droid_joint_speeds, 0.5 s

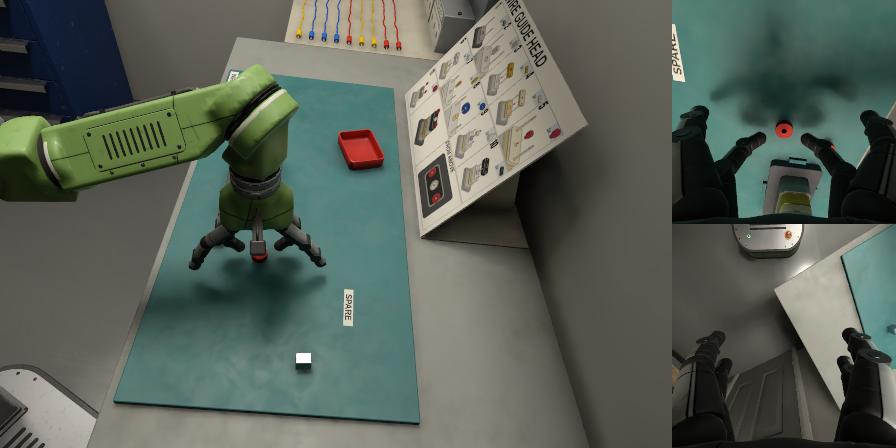R joints -33 19 61 29 126 139 70, 523 92 190, 0 0 -100, 0 100 0, 126, tips 18 -74 147, 18 74 147, -18 74 147, -18 -74 147. L joints 39 5 28 74 129 136 127, 426 474 46, 0 0 -100, -81 -59 0, 126, tips 18 89 138, 18 -88 140, -18 -29 147, -18 29 147. Torso joints 818. Base. Camera 662 178 580, -25 59 -77, 86 50 11

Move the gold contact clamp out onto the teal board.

[0.00, 0.01, -0.01, 0.00, 0.00, 0.00, 0.00, 0.00, 0.000, 0.000, 0.000, 0.000, 0.000, 0.000, 0.000, 0.000, 0.000, 0.000, 0.000, 0.000, 0.28, -0.18, 0.80, -0.30, -0.60, 0.73, -1.02, 0.34, 0.000, -0.053, 0.006, 0.000, 0.039, 0.002, 0.000, 0.000, 0.000, 0.000, 0.000, 0.000, 0.000, 0.000, 0.000, 0.000]
